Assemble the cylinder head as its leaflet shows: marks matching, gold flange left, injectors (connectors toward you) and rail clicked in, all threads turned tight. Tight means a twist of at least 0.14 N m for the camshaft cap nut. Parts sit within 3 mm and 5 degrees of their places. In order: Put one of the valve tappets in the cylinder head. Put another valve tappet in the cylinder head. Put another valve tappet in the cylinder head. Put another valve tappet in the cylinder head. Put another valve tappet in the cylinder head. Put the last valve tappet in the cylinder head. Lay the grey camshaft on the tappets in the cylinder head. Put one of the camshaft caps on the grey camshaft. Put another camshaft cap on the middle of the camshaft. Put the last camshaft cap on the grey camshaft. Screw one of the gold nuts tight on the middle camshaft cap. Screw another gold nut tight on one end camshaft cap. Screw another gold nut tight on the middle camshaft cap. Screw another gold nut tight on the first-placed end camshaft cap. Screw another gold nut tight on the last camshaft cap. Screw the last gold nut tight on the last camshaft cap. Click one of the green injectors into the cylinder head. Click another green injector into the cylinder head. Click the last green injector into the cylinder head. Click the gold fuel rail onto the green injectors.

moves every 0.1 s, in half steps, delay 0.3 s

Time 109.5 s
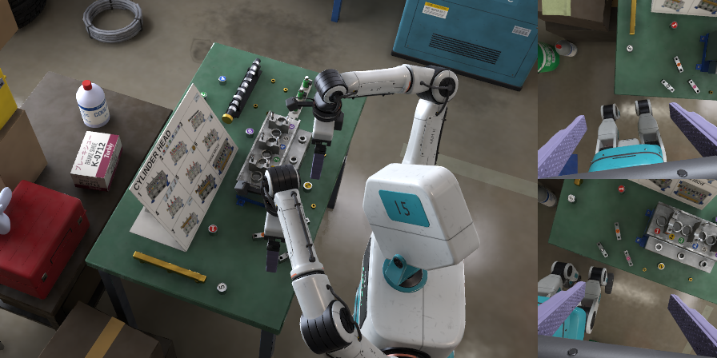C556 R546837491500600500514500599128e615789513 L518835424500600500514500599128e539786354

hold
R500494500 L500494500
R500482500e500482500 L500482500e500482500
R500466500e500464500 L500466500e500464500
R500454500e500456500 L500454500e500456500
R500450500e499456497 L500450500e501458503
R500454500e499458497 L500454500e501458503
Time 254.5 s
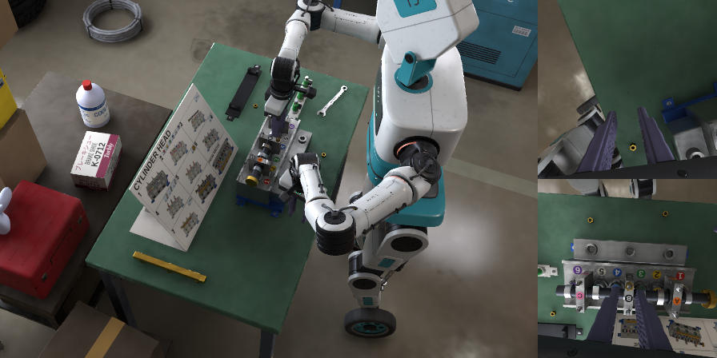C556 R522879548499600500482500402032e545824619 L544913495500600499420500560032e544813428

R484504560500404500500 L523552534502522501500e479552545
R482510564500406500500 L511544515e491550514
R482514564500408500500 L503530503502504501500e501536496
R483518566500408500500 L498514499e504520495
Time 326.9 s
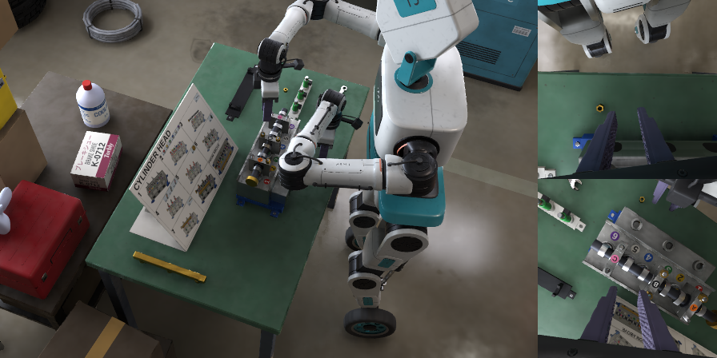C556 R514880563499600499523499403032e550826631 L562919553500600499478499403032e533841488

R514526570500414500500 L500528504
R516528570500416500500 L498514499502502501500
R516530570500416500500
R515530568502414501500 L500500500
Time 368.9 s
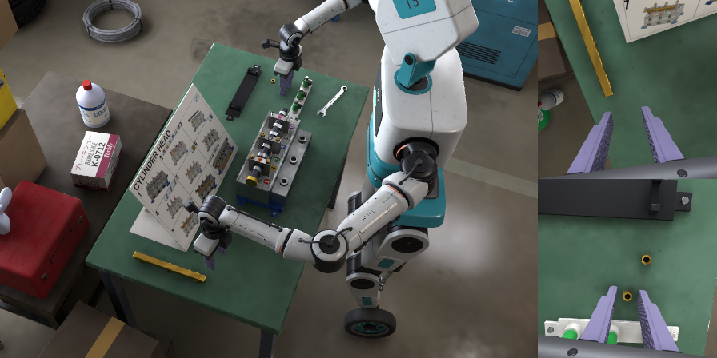C556 R533932632500600500543500590022e596840665 L480905448501600500550499587045e549835419

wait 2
R500486500
R501468498500496500500
R501442487500486500500
R500424472500472500500
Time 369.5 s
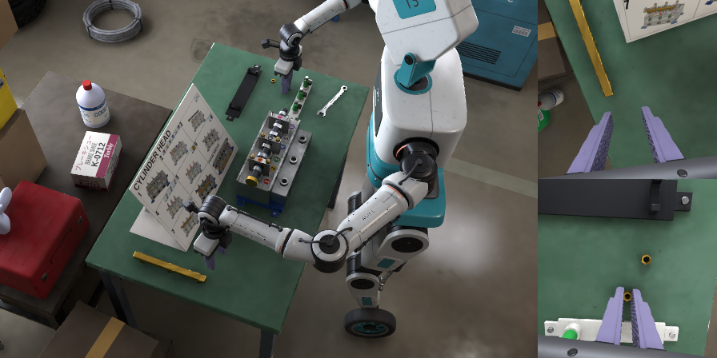C556 R533931632500600500543500590012e596839665 L480905448501600500550499587045e549835419

R498416450500462500500
R497418428499456497500
R497422411501454498500
R498428403500456500500
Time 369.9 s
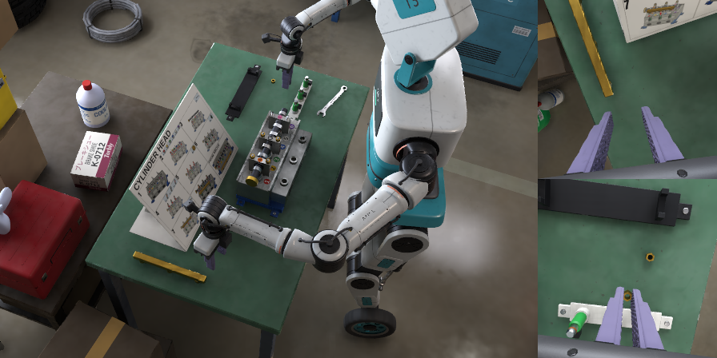C556 R533918628499600500529500596012e596836665 L480905448501600500550499587045e549835419

R497432401498458499500e432484472
R498436399499458497500e421482461
R498438399501458498500
R497442396500456500500
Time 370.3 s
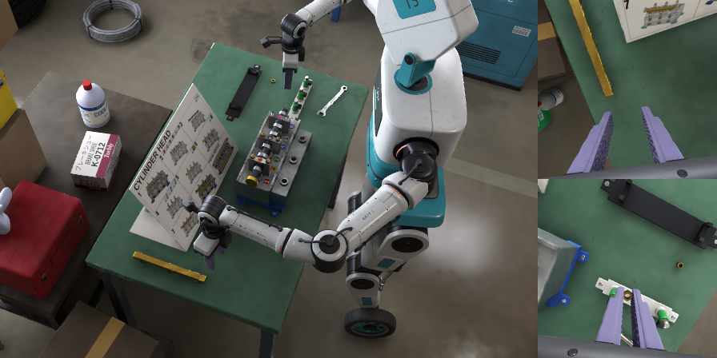C556 R532899606500600500492500600012e583834661 L480905448501600500550499587045e549835420

R497446396498454499500
R498452399498454499500
R497464411498454499500
R497478428500456500500
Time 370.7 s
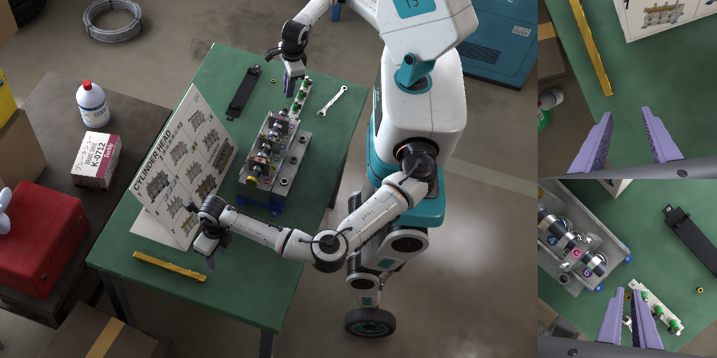C556 R531887586500600500463500593012e565830649 L480905448501600500550499587045e549835420

R499500452500464500500
R500518472497474501500
R500526489497486501500
R499524497
